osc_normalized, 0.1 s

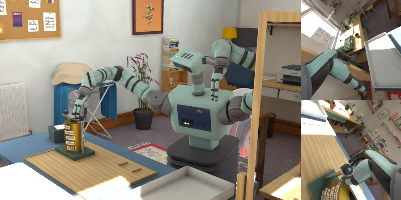R 489 -450 1041, 0 1 -100, 100 10 0, 45, tips 12 11 104, 18 69 105, 4 68 105. L 450 236 1233, 0 0 -100, -96 -27 0, 81, tips 13 10 103, 18 -89 104, 3 -90 105. Base. Camera 1779 763 1557, -82 -52 -24, -53 85 1

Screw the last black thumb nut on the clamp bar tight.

[0.000, 0.000, 0.000, 0.000, 0.000, 0.000, 0.00, 0.007, 0.025, 0.001, -0.001, -0.015, 0.000, 0.000, -0.019, 0.001, 0.000, 0.000, 0.000, 0.000, 0.000, 0.000, -1.00, 0.000, 0.000, 0.000, 0.000, 0.000, 0.000, 0.000, 0.000, 0.000, 0.000, 0.000, 0.000]
